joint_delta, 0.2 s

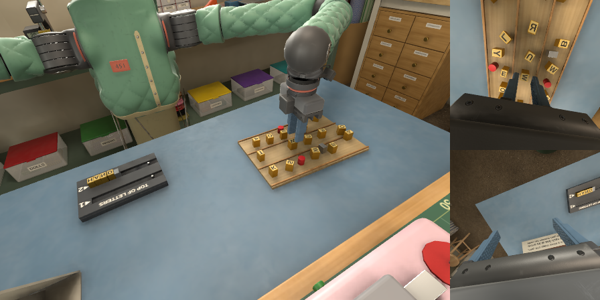R joints 113 67 -84 111 -71 112 -132, 632 -409 274, 0 0 -100, 0 100 0, 110. L joints 99 61 -92 110 96 -94 -44, 723 348 56, 0 0 -100, 100 -5 0, 26. Torso joints 455. Camera 1119 37 442, -72 22 -66, 36 93 -8

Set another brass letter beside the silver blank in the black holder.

L495501499501496504500499
